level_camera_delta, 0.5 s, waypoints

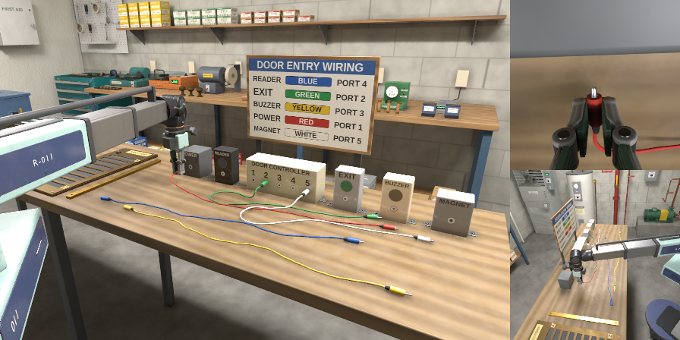R -275 435 1192, 0 100 0, 87 0 -50, 11. Base. Camera 1345, 0 35 94, 100 1 0

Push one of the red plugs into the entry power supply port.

R509501519500500500489
